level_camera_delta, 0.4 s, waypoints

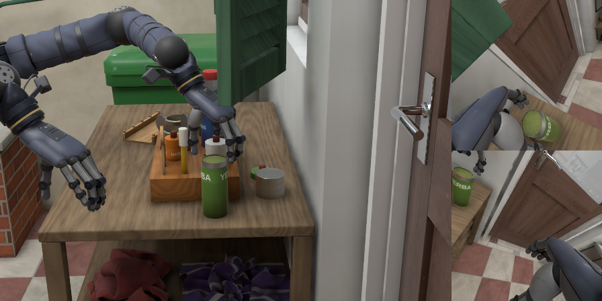R -268 441 975, 0 100 0, 96 0 -28, 87, tips 16 -4 124, 21 97 125, 4 98 125, -12 98 121, -28 98 106. L -32 452 1207, -1 100 0, -88 0 48, 73, tips 15 -3 125, 23 -91 126, 6 -90 125, -10 -40 66, -22 -39 60. Base. Camera 1321, -1 35 94, 100 1 0

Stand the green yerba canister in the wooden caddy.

R500500500500500500501t500500500m500501500r500500500l500501500 L500521501500500500488t500494500i500506500m500508500r500500501l500500500 B500500500
